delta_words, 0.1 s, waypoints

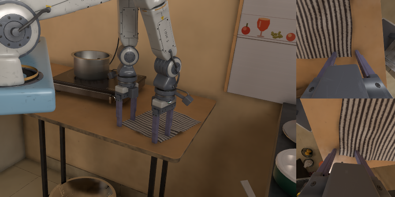R 82 475 890, 1 100 1, 63 -2 78, 61. L -43 475 991, 3 100 0, -63 2 -78, 61. Camera 488, 3 36 93, 100 -8 0

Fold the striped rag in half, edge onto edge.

R left 1 down 1 tipaway 0 open 1 L down 2 tipaway 0
